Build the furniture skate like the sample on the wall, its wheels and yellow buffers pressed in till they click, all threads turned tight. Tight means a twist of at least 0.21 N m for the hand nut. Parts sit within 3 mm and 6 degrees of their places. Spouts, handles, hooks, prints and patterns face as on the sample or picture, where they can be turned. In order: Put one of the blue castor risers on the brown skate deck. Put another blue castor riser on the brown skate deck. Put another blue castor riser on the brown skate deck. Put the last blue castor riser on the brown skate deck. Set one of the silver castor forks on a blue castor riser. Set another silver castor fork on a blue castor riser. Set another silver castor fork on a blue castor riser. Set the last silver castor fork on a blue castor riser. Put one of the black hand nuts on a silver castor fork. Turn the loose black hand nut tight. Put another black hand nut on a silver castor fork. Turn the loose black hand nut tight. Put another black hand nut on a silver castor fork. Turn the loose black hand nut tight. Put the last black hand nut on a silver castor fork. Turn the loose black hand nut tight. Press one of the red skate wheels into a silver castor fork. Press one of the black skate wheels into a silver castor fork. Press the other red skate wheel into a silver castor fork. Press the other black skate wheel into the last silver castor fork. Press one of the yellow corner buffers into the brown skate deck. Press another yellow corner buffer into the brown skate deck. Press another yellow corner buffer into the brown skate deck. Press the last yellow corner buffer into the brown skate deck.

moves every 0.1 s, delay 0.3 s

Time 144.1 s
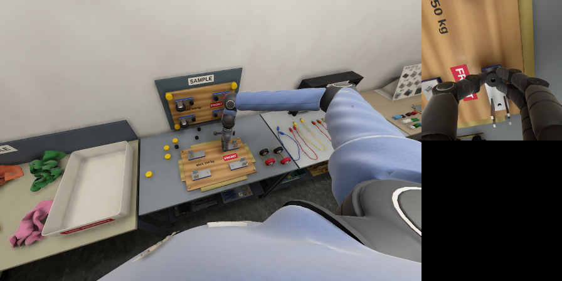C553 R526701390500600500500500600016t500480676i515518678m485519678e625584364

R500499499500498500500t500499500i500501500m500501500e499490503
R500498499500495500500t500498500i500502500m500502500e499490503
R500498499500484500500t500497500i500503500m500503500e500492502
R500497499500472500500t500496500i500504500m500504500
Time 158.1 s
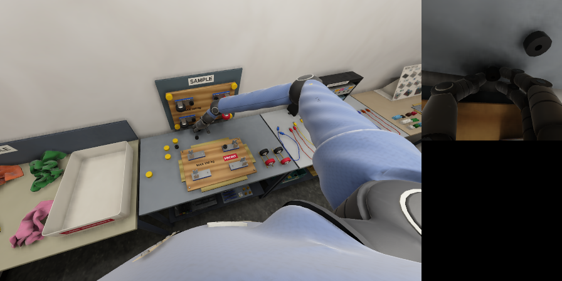C553 R477710440467585542415492449019t500479676i515523678m485518677e598582376

R499495499m500499500
R500492498e500496501
R502490497e503492501
R504488495t500506498i500490497m500501500
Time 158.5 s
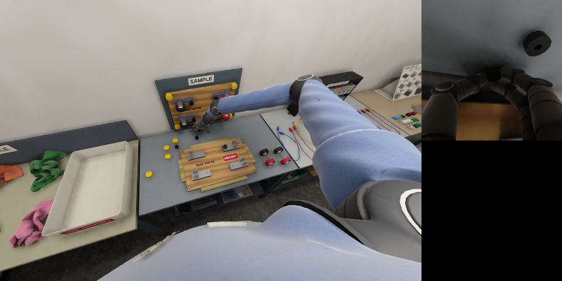C553 R477709440467585542415492449015t500481675i515524678m485512675e598582376

R506486492t500505499m500502501
R506486485499496499500t500504499i500491498
R504489473498488497500i500490497
R503491463498482496500t500504499i500492498m500502501
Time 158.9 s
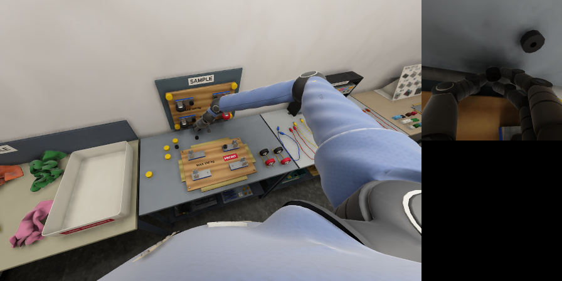C553 R479705438467585542415492449015t500481675i515524678m485512675e600579376

R502491457498478497500t500502500i500493498m500502501e514486497
R502491454497477497500t500501500i500494498m500503501e515484497
R503490454497477498500t500501500m500503501e515486496
R502491453498476499500t500501500i500495499m500503501e516489495
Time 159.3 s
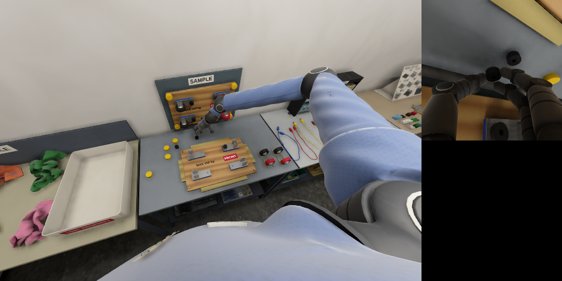C553 R480701426463587533426494433016t500480676i515524679m485514676e606575375

R503491454498476500500i500496499e515490495
R502492454498476501500t500501499m500502500e514491495
R502493455499476502500i500497499e512493495
R503494458500476503500
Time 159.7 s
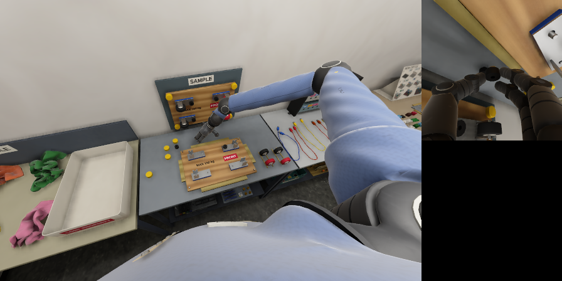C553 R482697406456588517453494412019t500478677i515523678m485517677e612568373

R502497461500478503500t500502499i500496499
R502501470500482503500t500505498i500494498m500497499
R501504481500487503500t500509497i500491497m500495498
R500504491499492503500t500511497i500489497m500493498
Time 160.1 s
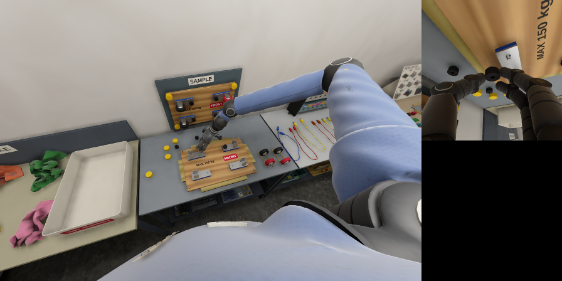C553 R483695387451587501486493401021t500478676i515523678m485519677e618565371

R499501496499496501500t500510497i500488496
Rt500508497
Rt500505499i500490497m500501501
Rt500503499i500492497m500503501
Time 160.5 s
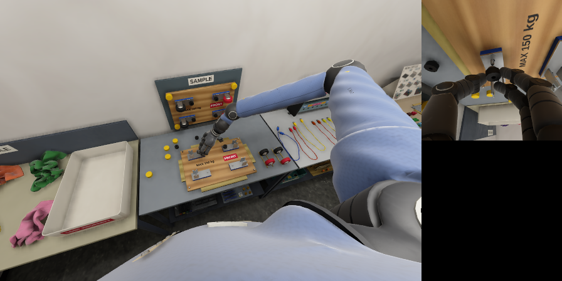C553 R484696380448585492503492400015t500481676i515523679m485514676e620566370

R500500500498500499500t500501500i500494498m500505502
R502501501494500498500t500501500
R502502502491500497500t500501500i500495499m500504501
R501503501493500498500t500501500i500496499e492500504
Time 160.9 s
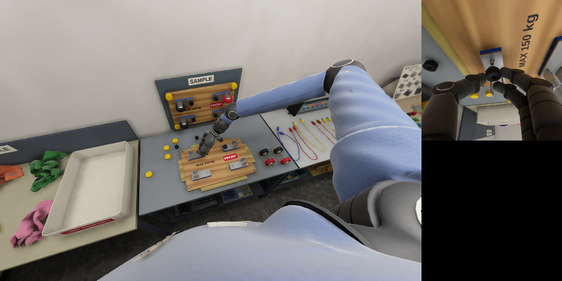C553 R484696379448585491504492400016t500480676i515523679m485514676e620566370

R500504500t500501500
R499504498
R500504498t500501499m500501500
R500504499i500497499
